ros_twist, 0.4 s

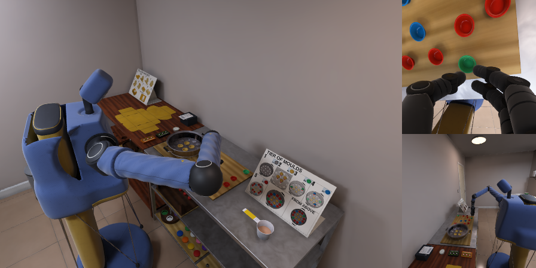R 606 -272 82, 1 24 -97, -7 -97 -24, 10, tips 0 -17 176, 15 16 178, -15 15 178. Base. Camera 60 -1252 1093, 39 76 -52, 90 -44 2

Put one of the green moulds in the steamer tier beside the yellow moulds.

twist: {linear: {x: 0.013, y: -0.004, z: -0.031}, angular: {x: 0.00, y: 0.00, z: 0.00}}
gripper: {position: 0.010}
thumb: {thumb_x: 0.000, thumb_y: 0.000, thumb_z: 0.000}
index: {index_x: 0.000, index_y: 0.000, index_z: 0.000}
middle: {middle_x: 0.000, middle_y: 0.000, middle_z: 0.000}
cmd_vel: {linear: {x: 0.000, y: 0.000}, angular: {z: 0.000}}
